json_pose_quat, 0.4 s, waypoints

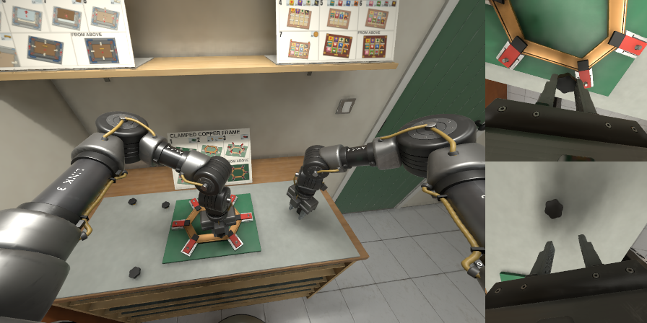R 540 -179 78, 0 1 -100, -79 -61 0, 44. L 409 116 104, -1 1 -100, 30 -95 -1, 30. Base. Camera 135 8 689, 76 8 -65, 10 -99 0
{"right": {"position": [0.540, -0.179, 0.078], "rotation": [0.003, -0.897, 0.441, 0.001], "gripper": 0.044}, "left": {"position": [0.409, 0.116, 0.104], "rotation": [0.005, -0.988, -0.152, 0.002], "gripper": 0.030}, "base": [0.000, 0.000, 0.000]}

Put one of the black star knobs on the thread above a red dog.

{"right": {"position": [0.540, -0.179, 0.079], "rotation": [0.001, -0.902, 0.431, 0.001]}, "left": {"position": [0.406, 0.059, 0.089], "rotation": [0.003, -0.988, -0.152, 0.002], "gripper": 0.025}}
